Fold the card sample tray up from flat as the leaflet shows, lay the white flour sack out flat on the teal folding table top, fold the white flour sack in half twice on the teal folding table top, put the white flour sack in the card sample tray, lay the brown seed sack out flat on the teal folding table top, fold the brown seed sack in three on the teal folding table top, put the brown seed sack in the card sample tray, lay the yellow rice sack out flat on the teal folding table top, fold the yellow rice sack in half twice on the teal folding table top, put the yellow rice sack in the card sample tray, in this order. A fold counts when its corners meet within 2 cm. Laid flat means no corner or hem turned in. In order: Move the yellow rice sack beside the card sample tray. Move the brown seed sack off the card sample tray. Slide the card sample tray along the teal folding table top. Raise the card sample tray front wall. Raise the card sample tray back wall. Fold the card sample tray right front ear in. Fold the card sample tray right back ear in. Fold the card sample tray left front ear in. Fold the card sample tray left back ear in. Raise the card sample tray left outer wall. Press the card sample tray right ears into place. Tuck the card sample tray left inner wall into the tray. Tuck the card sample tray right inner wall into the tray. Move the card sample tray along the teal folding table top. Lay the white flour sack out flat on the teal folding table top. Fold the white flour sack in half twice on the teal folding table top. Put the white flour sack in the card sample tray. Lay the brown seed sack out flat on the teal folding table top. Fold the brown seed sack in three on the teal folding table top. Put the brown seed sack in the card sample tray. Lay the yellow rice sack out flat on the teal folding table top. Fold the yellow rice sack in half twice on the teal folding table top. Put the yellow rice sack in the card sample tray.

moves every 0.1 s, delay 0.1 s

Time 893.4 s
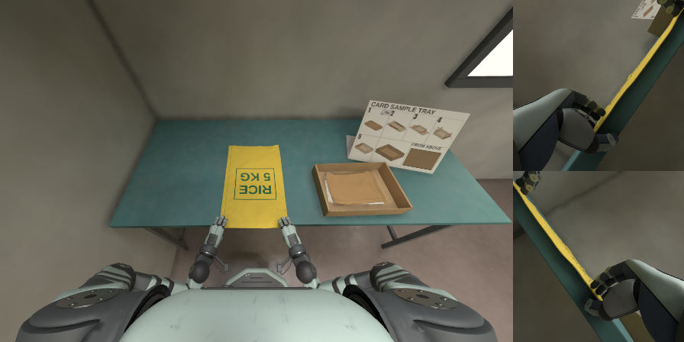C555 R526687309484568572473427563017t513525604i517555605m503555605r489555602e587634256 L462688309513567573476573437033t513484604i517441605m503437605r489444602e406632252 E500555

Rt500497501i500501501m500501501r500498500 L500500500501500500500
Rt500496501i500501501r500503500 Lt500496500m500505500
Rt500495501i500501500 Lt500499500
Rt500498500r500503500 Lt500493499i500504499m500502499r500503500
Li500505499r500504500
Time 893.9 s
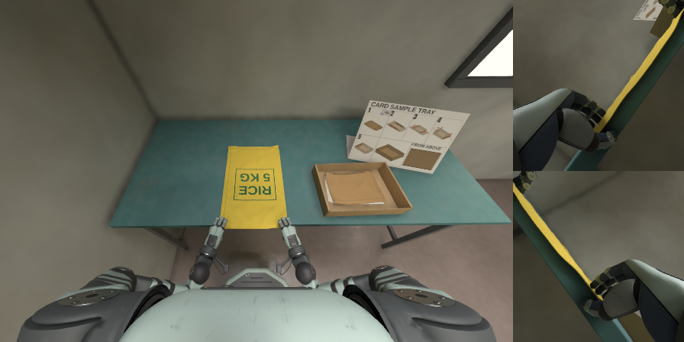C555 R526687309484567573474426562020t513523604i517556605m503556605r489556602e586635254 L462688309513566574476575438026t513481604i517442605m503443605r489444602e407633250 E500555

Lt500493499
R500499500
R500499499501500500500t500504500i500497500m500496500r500497500 L501500500r500501500
R500498498t500505500i500496500m500494500r500495500 L501499500501500500500m500501500
R499497498501500500500i500496500r500495500e502501494 L501498499t500494499m500502500r500502500e499501494
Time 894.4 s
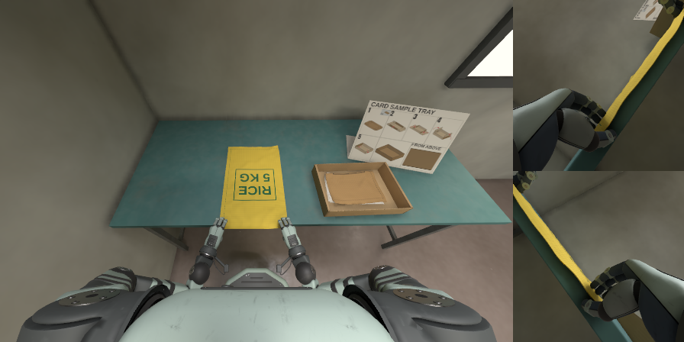C555 R526687309484566573474425561017t513524604i517554605m503554606r489555602e586635254 L462688308513566574476575438023t513479604i517443605m503444604r489448602e407633250 E500555

R499497498501500501500t500504500i500495500m500494499r500495500e502501491 L501497498501500500500e498501492
R500497497501500501500t500504500i500495500m500494500r500495500e501501492 L501496498501500499500t500494499i500504500e499501493
R500497498t500499500i500495500m500495500r500495500e501501494 L501497498502500499500i500503500m500501500r500501500e499501494
R499497498501500500500i500495500m500495500r500495500e501501494 L500497498t500496499i500503500m500502500r500502500e499501495
R499497498502500500500i500495500m500494499r500495500e500501494 L500497498501500500500t500496499e499500495
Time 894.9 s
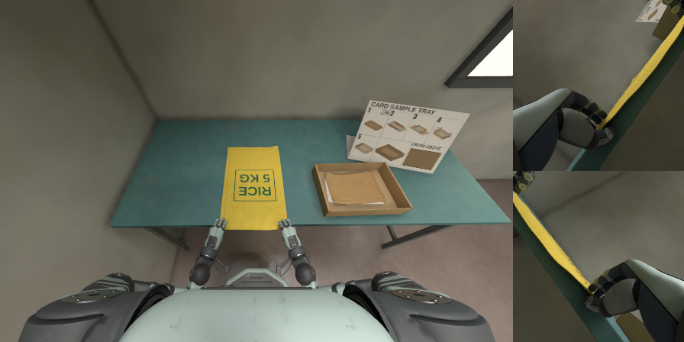C555 R525686309483565574475425561006t513528604i517547605m503546606r489547602e587636251 L463686308514564575477576439015t513474604i517448605m503446604r489450602e406634247 E500555

R500497497i500495500m500494500r500495500e500500494 L500497498501500500500m500502500r500502500e499500494
R500497497i500494499m500495500r500494500e502500495 L501497498t500497500i500501500e499500495
R500497498i500494498e502500495 L501497498i500501500e498500495
R500497498t501511498i500494498m500496498e502500495 L500497498t500497500i500502500m500501500r500501500e498499495
Rt503528489i498487494m501492495e502500496 Lt500496499i500503499m500502500r500502500e498499496
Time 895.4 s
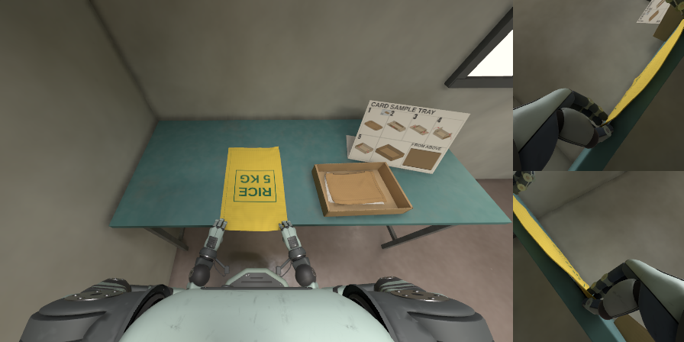C555 R525684308483564575475424559002t513525605i518540605m503540606r489539602e587636248 L463685307514564576477577440009t513471603i517451604m503448604r489452602e405634244 E500555

Rt505540477i497479488m502488492 L500499499t500497499
Rt506543472i496475484m502486491 Li500502500m500502500r500502500
hold
Ri496474484
Lm500501500r500501500
Lt500498500
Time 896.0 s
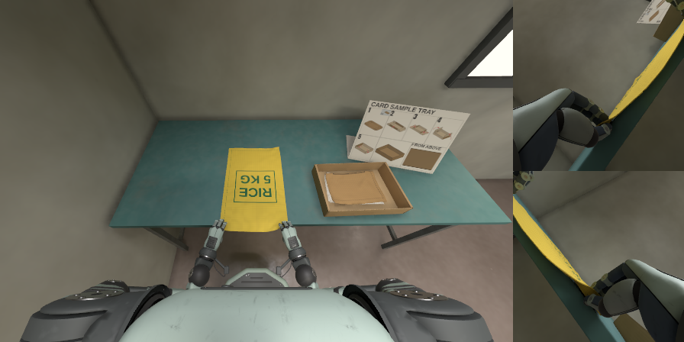C555 R525684308483564575475424559000t513529604i518541605m504539605r489539602e588636247 L463685307514564576477577440004t514468603i517454604m503451604r489455603e405634243 E500555

Rt506542472i496473483 Li500501500
R501500500 Lm500501500r500501500
Re501500496 Le499500496
Lt500497500i500501500m500501500r500501500
Lm500501500
R500499500 Lt500497499i500502499m500501500r500501500
Lt500496499i500503499m500502500r500502500
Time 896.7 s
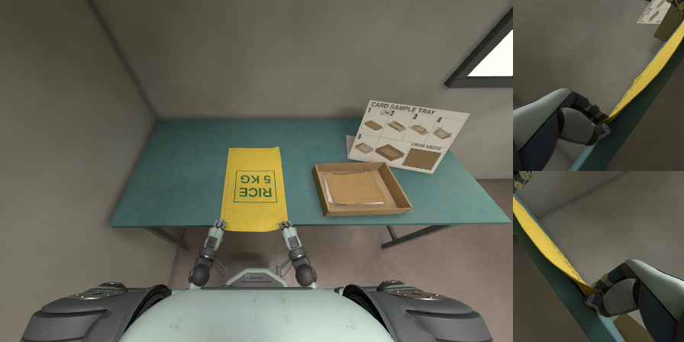C555 R525684308483564575475424559000t513530604i518541605m504539606r489539602e588636246 L463685307514564576477577440002t513468604i517454605m503453604r489456603e405634242 E500555

hold
hold
R500499500 L500498500
R500498499e501500495 L500497500e498499496
R500497499e502500493 L500497500r500501500e498499494
R501497499e502500494 L500497499m500501500e498499494
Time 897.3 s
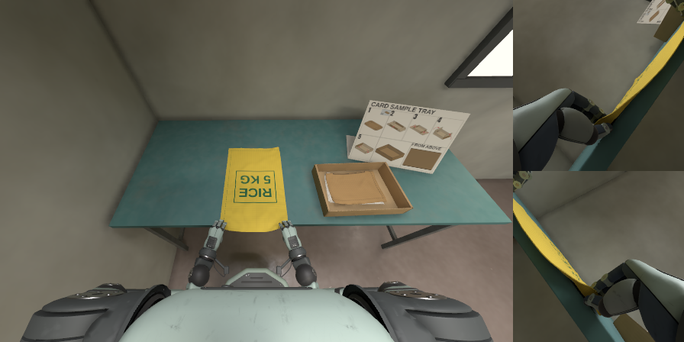C555 R525683308483564575475424559000t513530604i518541605m504539606r489539602e588636245 L463684306514564576477576440000t513468604i517455604m503455604r489458603e404634241 E500555

R500497499e502500495 L500497499e498499495
R500496499e501500495 L500497499t500495499i500503500e498499495
R500495499e502499495 L500495499t500494498i500504499e498498495
R500493499e503498495 L500493498t500493497i500505498m500501499e496498496
R501489498 L500490498t501491497i500506498m500502499r500501500e494496498
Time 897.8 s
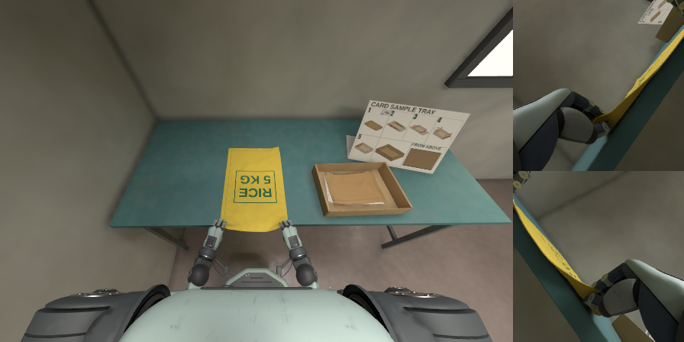C555 R525681308483564575475424559000t513530604i518541605m503539606r489539602e590635242 L463682306514564576477577440000t513466604i517455605m503455604r489459603e403633238 E500555

R501487498 L500487499t501491497i500507498
R500491499 L500491499t501490496m500502499
Lt501489496i499508497
Lt501488495i499509496m500503499
Lt501487495
Lt501486494i499510496
Lt502485494i498511496m501503499
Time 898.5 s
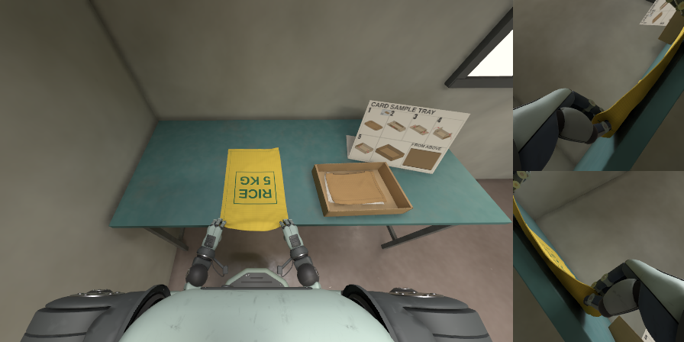C555 R525677307483564575475424559000t513530604i518541605m503539606r489539602e592634241 L463678306514564576477577440000t513465603i518455605m503458604r489460603e401631238 E500555

Lt502484493i498511495r500501500
Lt502483493i498512495m501504499
Lt502483492m500504498
hold
Lt502483492i499513495
hold
R500496504 L500496504500501500500r500501500
R500487517500498500500 L500487517499502500500t502482492i499513494
R500479529499496500500 L499479529498503501500
R500475536498495499500 L500475536498504501500m501504498
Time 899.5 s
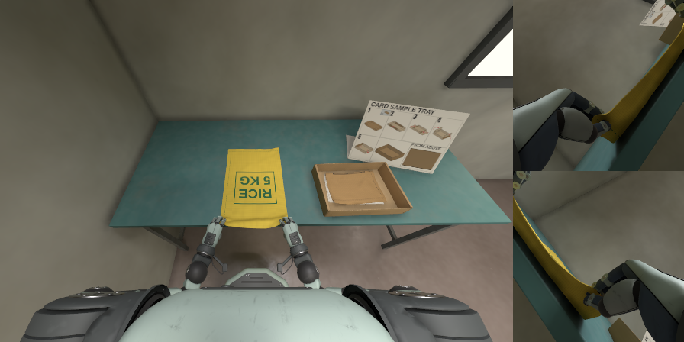C555 R525675311483564575474424559000t513530604i518541605m503539606r489539602e593633244 L463676310515564575476576440000t512465603i516455606m503458604r489461603e399630241 E500555

R500473538497496499500 L500473538498504501500e485482521
R500472537495497499500e513483522 L500472536496503501500e486481519
R499471535494498498500e512483522 L500470535494502501500t503481491i502514494m500505498e487480521
R499470535493499498500e510481524 L500469535492501501500t503483492e489479523
R499470535492499498500e508480525 L500470535492501502500t503482492e491479523
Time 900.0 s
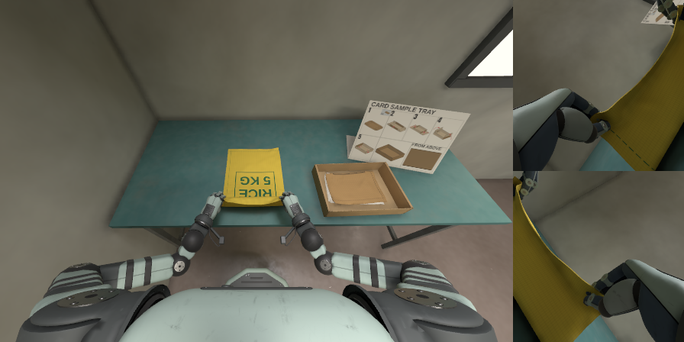C555 R525661331480570569469429563000t513530604i518541605m503539606r489539602e600624257 L462661330518570570471571436000t512464603i515455606m504458604r489462603e392620252 E500555

R500470536492499498500 L500469536492501502500t502481491e493478523
R499475530493500498500 L500474530493500501500t503477488i500517492m501506497
R500486515496500499500 L500486515496500501500t504473485i499520490m501507496
R500495502 Lt503478489i500517492m501506497
Rt507540473 Lt502483492i500514494m500504498
